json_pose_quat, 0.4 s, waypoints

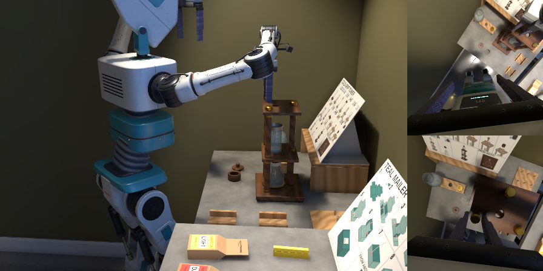R 483 -274 1108, 0 0 -100, -58 -82 0, 39. L 303 3 1351, 0 0 -100, 0 -100 0, 128. Base. Camera -721 -1444 1555, 56 75 -34, 79 -61 -3
{"right": {"position": [0.483, -0.274, 1.108], "rotation": [0.000, 0.953, -0.302, 0.000], "gripper": 0.039}, "left": {"position": [0.303, 0.003, 1.351], "rotation": [0.000, 1.000, 0.000, 0.001], "gripper": 0.128}, "base": [0.000, 0.000, 0.000]}

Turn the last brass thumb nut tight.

{"right": {"rotation": [0.001, 0.959, -0.283, -0.001], "gripper": 0.016}, "left": {"position": [0.303, 0.004, 1.350]}}
